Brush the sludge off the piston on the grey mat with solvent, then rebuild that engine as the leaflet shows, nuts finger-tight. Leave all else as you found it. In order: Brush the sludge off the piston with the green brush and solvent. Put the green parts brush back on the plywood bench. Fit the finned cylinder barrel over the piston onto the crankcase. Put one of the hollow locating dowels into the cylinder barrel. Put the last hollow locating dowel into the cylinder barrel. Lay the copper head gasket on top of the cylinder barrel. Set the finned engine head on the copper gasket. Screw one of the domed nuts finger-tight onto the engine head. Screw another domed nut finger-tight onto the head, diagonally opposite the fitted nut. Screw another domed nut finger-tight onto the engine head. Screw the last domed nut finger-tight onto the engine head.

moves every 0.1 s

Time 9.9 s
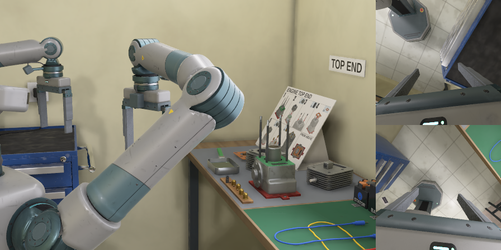C513 R472595573500600500575500434128e510544499 L389597665500600500425500566128e308546645

R500499499 L500499499
R500498499 L500497499
R500494499e501495501 L500493499e502494501
R499487499e501488501 L500487499e501488501
R499479499e501480501 L499480498e501480501
R499473498e500475501 L499473498e501475500
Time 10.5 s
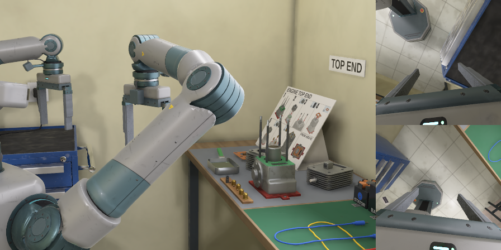C513 R472592573500600499575500434128e510541499 L389594665500600500425500566128e308543645

R500467498e499473501 L499467498e503471499
R500467498e499473501 L500466499e503471499
R500470499e500474502 L500470499e503472500
R500473499e501474502 L500472499e502473501
R500473499e501474502 L500473499e502473501
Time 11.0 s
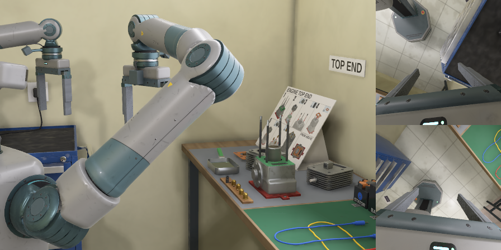C513 R472580573500600500575500434128e510530499 L389582665500600500425500566128e308531644

R500472499e501473501 L500472499e502473501
R500472498e500473501 L500471499e502473501
R499473498e501473501 L499472499e501473501
R499472499e501473501 L499471499e502472501
R499471499e501473502 L499472498e501472501
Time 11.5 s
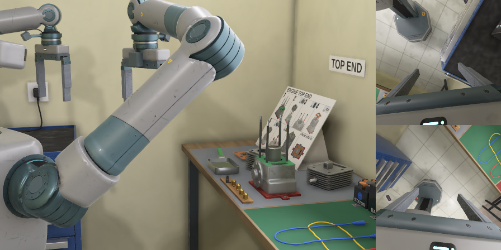C513 R472568573500600500575500434128e510518499 L389570665500600500425500566128e308520644

R500472499e501473501 L500472498e502472501
R500472499e501473501 L500472498e502472501
R500472498e500473501 L500471499e502472501
R500471498e500473501 L500471499e502472501
R500471498e500473501 L500471499e502472501
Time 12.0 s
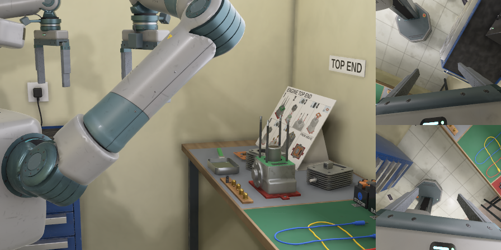C513 R472556573500600499575500434128e510507499 L389558665500600500425500566128e308508644

R500474499e501474501 L500474498e501473502
R500479499e502476501 L500479498e500476503
R499487499e502483501 L499486499e500483503
L499493499
hold
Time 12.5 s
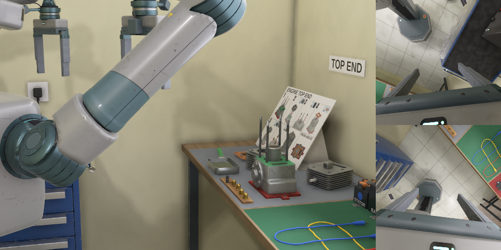C513 R472548573500600499575500434128e510498499 L389551665500600500425500566128e308500645

hold
hold
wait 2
L498498499
L496498500500499500500
L494498501500498499500
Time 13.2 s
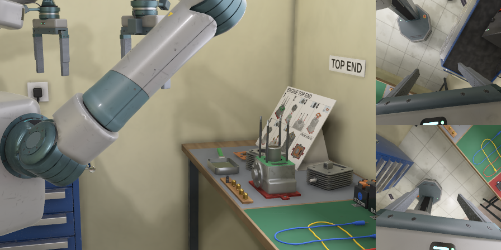C513 R472548573500600499575500434128e510498499 L388551665500600500425500566128e307500645

L492498502501497499500
L489498502501496499500e491501496
L487497503501496499500e489500494
L484497503500495498500e486501494
L482498504500494498500e484503494
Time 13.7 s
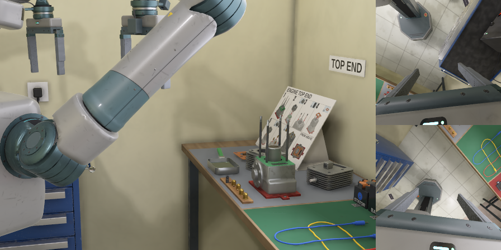C513 R472548573500600500575500434128e510498499 L383550667502600500421501562128e303500643

L480498504500493498500e482505494
L478499505500493498500e481506494
L477499505500492497500e479507493
L475500505500492497500e476508492
R500499498 L473501505500491496500e475510492
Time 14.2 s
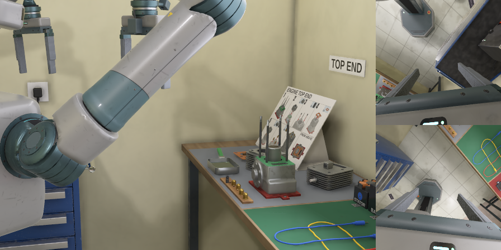C513 R472548573500600499575500434128e510498499 L375550669506600500416505554128e294503640

L472503504499491496500e474512492
L471504504499490496500e473514492
L471506503498490496500e473515492
L471507503498490496500e473517492
L472509502497491495500e473520492
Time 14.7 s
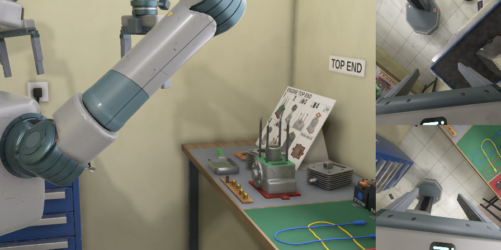C513 R472548573500600499575500434128e510498499 L362553671513599499409512540128e281509636

L473511502497491495500e473522493
L474513501497491494500e473525493
L476515500496491494500e474526494
L478517498496491494500e475529496
L480519497495492494500e477531497
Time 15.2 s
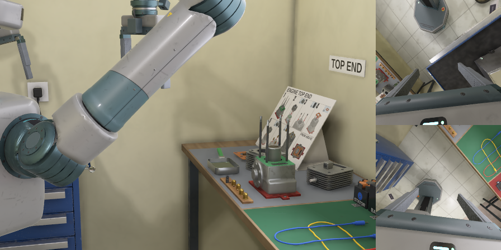C513 R471548573500600499575500434128e510498499 L352559672522597496406522527128e269521633

L484521497494493494500e479533499
L487523497494493494500e481534500
L491524496494494494500e484534502
L495524494494495494500e486536504
L499525493493496494500
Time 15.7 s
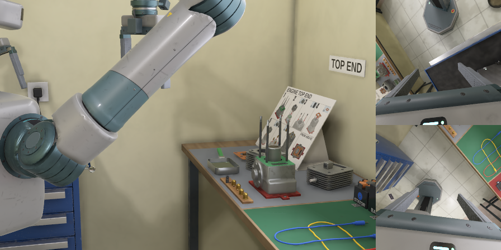C513 R471548573500600499575500434128e510498499 L347569671532594490407533516128e261536633

L503525493493497494500
L507525492493498494500e496540512
L512524491493500494500e499540514
L516523490493501494500e503540517
L520522489494502495500e507535518
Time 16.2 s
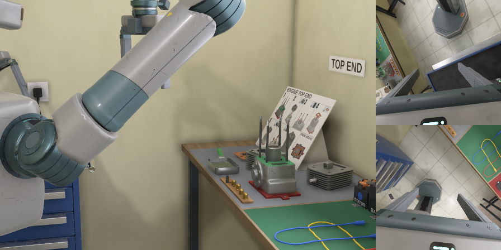C513 R471548573500600499575500434128e510498499 L351580668540590482410543511128e259552637

L523521488495503496500e510535520
L526519487495504496500e513533522
L528518486496506496500e517530524
L530515486496507497500
L532514485497508497500
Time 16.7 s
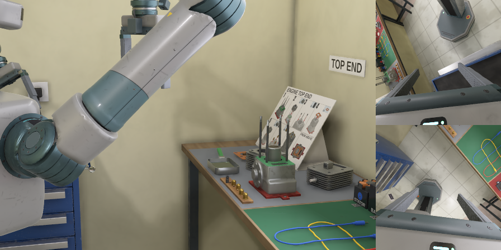C513 R471548573500600499575500434128e510498499 L363588663543586473414548514128e264564646

Re500500501 L534512484498509498500e526520526
L534510483499509498500e528516526
Re500500502 L535507482500510499500e530511526
L536506480501511500500e532507528
Re501500502 L534505481502510501500e532501525
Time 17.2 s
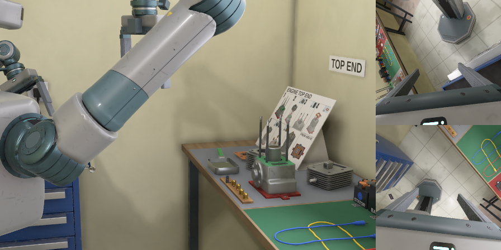C513 R471548573500600499575499434128e510498499 L375592658541585466417550524128e275571656

Re501501502 L532504480503510501500e532497523
Re501503502 L529503480503510502500e531494521
L527501480504510502500e532491520
L526500481504509503500e531487518
L524499481505509503500e532484517
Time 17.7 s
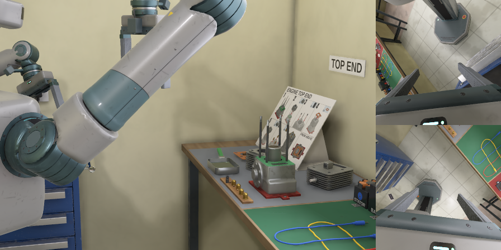C513 R472548573500600499575500434128e510498499 L387593650534587465420546538128e288568665

L521499482506509504500e530480515
L519498483506508504500e530478513
L516499484507508504500e529477511
L514499485507507505500e526475509
L512498487507507505500e525473507
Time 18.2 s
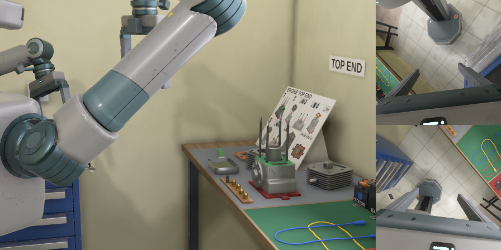C513 R472548573500600499575500434128e510498499 L396593643523593470423536552128e299559670

L510498489508506505500e523472505
L509498490508505505500e522471503
L507498491508504505500e520470501
L505498492508504505500e519471500
L503498494508504505500e517472499
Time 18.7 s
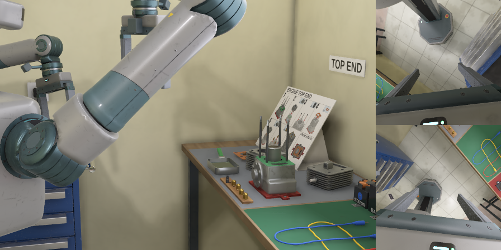C513 R472548573500600499575500434128e510498499 L399593640514597479424524561128e308547671

L502498495507503505500e515473498
L501498496507503505500e514474497
L500497497507502504500e512475495
L499497498507502504500e511477495
L498497499507501504500e509477494
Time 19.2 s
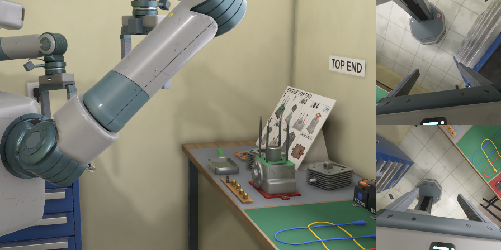C513 R472548573500600499575500434128e510498499 L399592639507599488425514565128e313536670

L498497499506501504500
L498497500506501503500e508481494
L498497500505501503500
L498497500504500503500e506482494
L497498500504500502500
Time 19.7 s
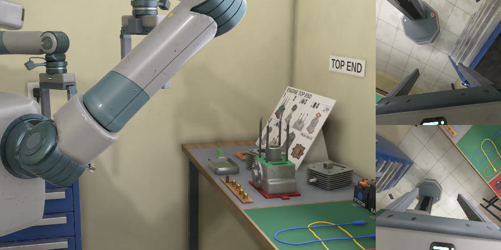C513 R472548573500600499575500434128e510498499 L399591640502600496425504567128e316529667

L497498500503500502500
L498498499503500501500e504492497
L499498500502500501500e504492497
hold
hold
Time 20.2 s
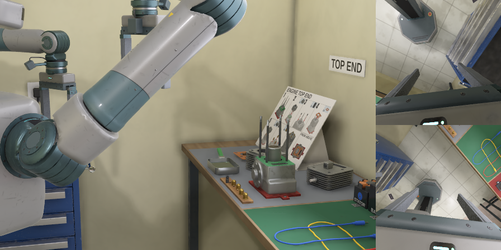C513 R472548573500600499575500434128e510498499 L398591640500600499426501567128e317525666

L499499499
hold
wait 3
L499498498
L499498497
hold
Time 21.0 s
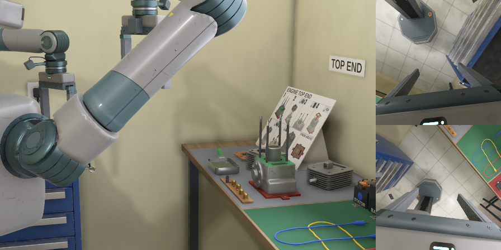C513 R472548573500600499575500434128e510498499 L398591640500600499426501567128e317524666

hold
hold
hold
B501500499
B506502496
B513504491
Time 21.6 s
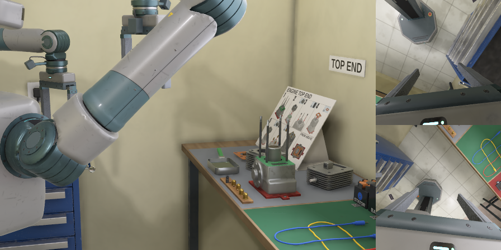C513 R472548573500600500574500433128e510498499 L399590640501600500426501567128e318524667

B520506485
L501501502500500501500 B527507481
B534509476
B540511472
B544512468
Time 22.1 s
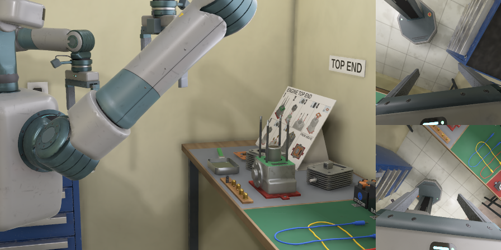C513 R485548581500600500569500427128e516498503 L417591654500600500432500573128e336524684

B549513465
B553514462
B557515459
B560515456
B563515455
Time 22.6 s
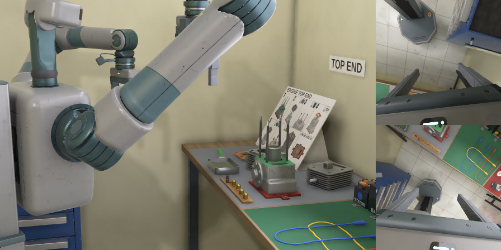C513 R507548590500600499557500418128e526498509 L451591672500600499443500582128e374524714

B564516454
B564516454
B564516454
B563516455
B562516456
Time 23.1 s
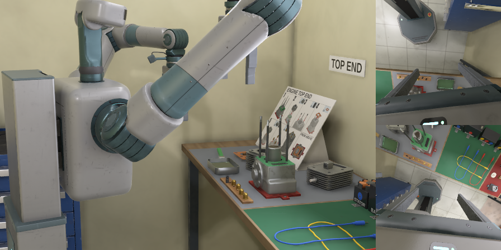C513 R534548597500600499543500410128e539498514 L492591688500600500458500591128e423524741

B559515457
B556514460
B551513463
B547512466
B541511470
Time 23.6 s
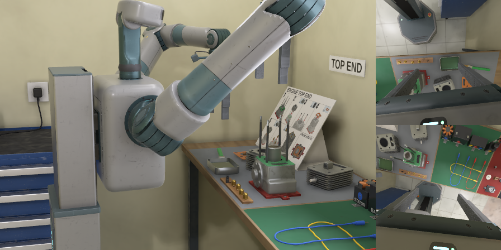C513 R557548599500600499530500405128e551498516 L528591694499600500471500596128e468524757

B536510474
B530508479
B524507483
B516505488
B509503493
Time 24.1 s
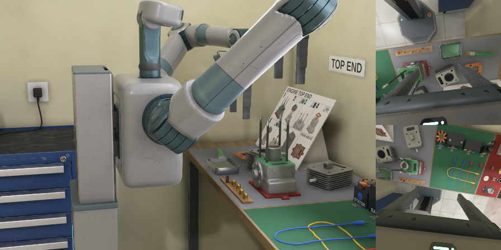C513 R568548599500600500524500403128e557498517 L545591696499600500476500597128e492524763

hold
hold
hold
hold
hold
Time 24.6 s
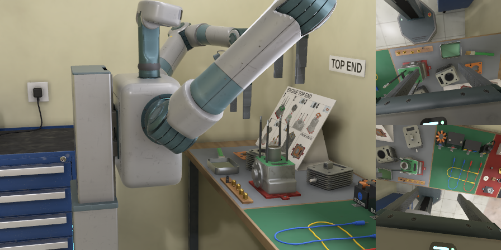C513 R568548599500600500524500403128e558498517 L545591696500600500477500597128e494524763

R501512480500500500460 L496510519499490504460
R500524460500500500460e498523461 L491521538498480507460
R501536439500501500460e494536441 L486532557496470510460
R501541430500501500460e490543434 L485536565494466511462
R502544427500501500460e486549432 L485539569493463512500
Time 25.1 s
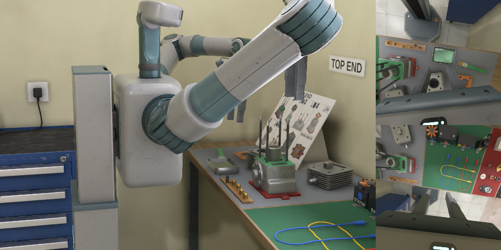C513 R569560580500600500523500403037e556507501 L542601714490599492447501585050e484535771

R502543429500501500476e483552436 L485540571492462512500
R502538439e483547447 L486541571491462511500
R501530451e485539460 L487541571490462510500
R500518469 L488541571489461508500
L489541572488461506500
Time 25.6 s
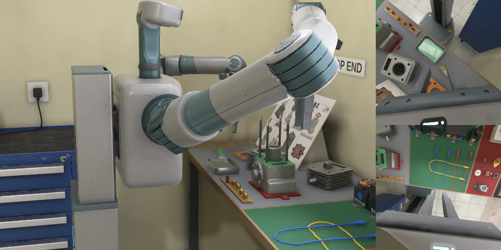C513 R570573559500600501522501403024e549526479 L537618743485594469410500544050e465555779

L490539571488462505500
L491537568488464503500
L493532558490469502500
L495525546492475501500
L497515528496485500500
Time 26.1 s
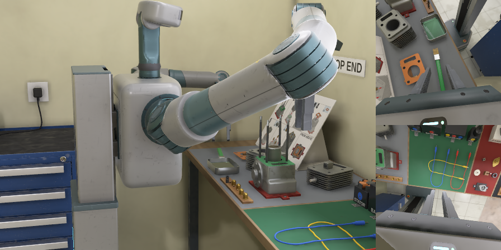C513 R570573559500600500522500403024e549526479 L533631766498587451400500503050e452567779

L500506514
L500501504
hold
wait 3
R498499498
hold
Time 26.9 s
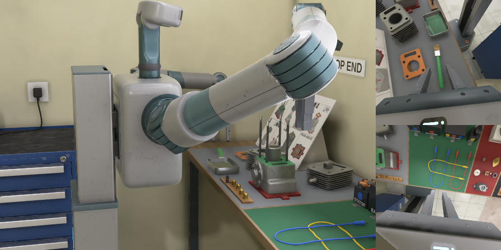C513 R570573559500600500522500403024e549526479 L533633770502587450400500497050e451568779

hold
hold
hold
L499509498
L499519498
L498527498
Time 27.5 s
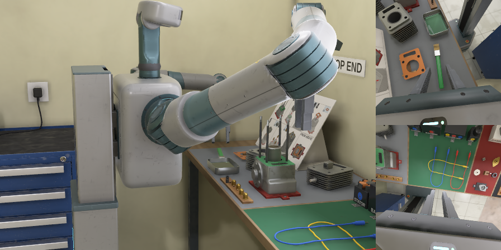C513 R570573559500600500522500403024e549526479 L533634770501587450400500497050e451568779

L498527499
L499523499500500500500
L499517499
L499510499
hold
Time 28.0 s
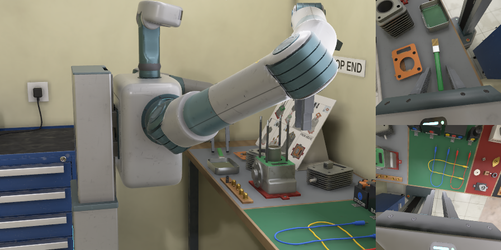C513 R570573559500600500522500403024e549526479 L533645770501587450400500497050e452569780

hold
hold
hold
L500499499500500500460
L500499499500500500460
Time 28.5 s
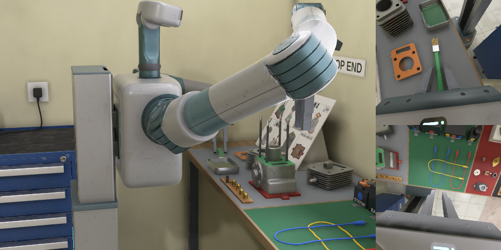C513 R570573559500600500522500403024e549526479 L533645770501587450400500497019e452569779

L500499499500500500468
hold
L499490497
L499475494
L501459481
